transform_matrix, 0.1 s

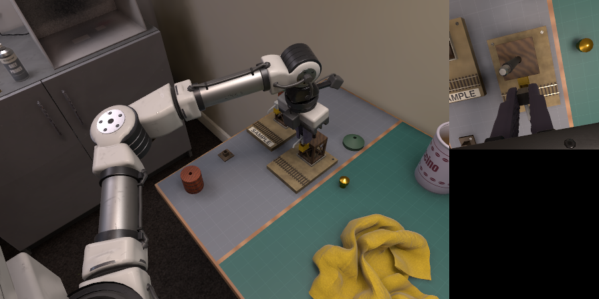R 787 178 125, 17 -1 -99, -4 -100 0, 13. Base. Camera 335 -157 699, 36 57 -74, 77 -63 -10
matrix: 0.984 -0.039 0.172 0.787 -0.038 -0.999 -0.006 0.178 0.172 -0.001 -0.985 0.125; gripper: 0.013
base: 0.000 0.000 0.000

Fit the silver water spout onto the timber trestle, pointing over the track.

matrix: 0.984 -0.038 0.172 0.788 -0.038 -0.999 -0.006 0.178 0.172 -0.001 -0.985 0.120; gripper: 0.011
